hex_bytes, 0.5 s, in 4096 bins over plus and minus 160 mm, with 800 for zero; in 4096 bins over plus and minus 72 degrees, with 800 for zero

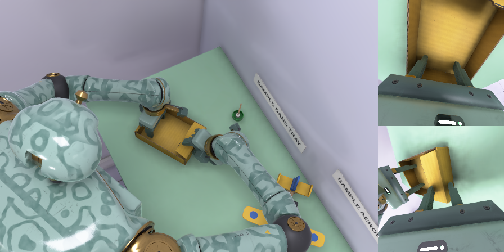R 53 1331 558, -48 81 34, 70 59 -41, 35. L -57 1369 646, 0 100 0, -46 0 -89, 63. Base. Camera 1383, 3 90 43, 100 -3 0

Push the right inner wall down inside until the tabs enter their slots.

7BA7F38465739C876EBE08008008008008008006CB800800800
